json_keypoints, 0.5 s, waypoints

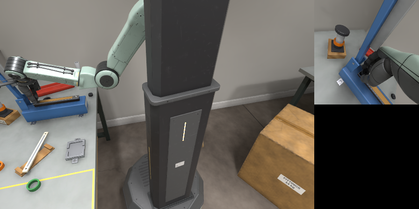R 313 602 920, 0 0 -100, 98 21 0, 19, tips 20 36 149, 31 74 150, 8 73 150, -13 51 68. Base. Camera -605 271 1508, 72 -27 -65, -35 -94 0
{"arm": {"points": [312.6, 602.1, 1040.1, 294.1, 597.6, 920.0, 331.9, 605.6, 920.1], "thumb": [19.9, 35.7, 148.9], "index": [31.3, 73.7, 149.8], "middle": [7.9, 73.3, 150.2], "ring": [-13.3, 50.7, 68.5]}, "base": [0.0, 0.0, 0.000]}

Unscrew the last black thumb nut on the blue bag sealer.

{"arm": {"points": [313.2, 601.7, 1042.0, 289.0, 601.3, 922.1, 336.5, 601.7, 921.9], "thumb": [20.3, 30.6, 148.6], "index": [31.2, 80.5, 149.8], "middle": [7.8, 80.2, 150.3], "ring": [-13.3, 49.9, 70.9]}}
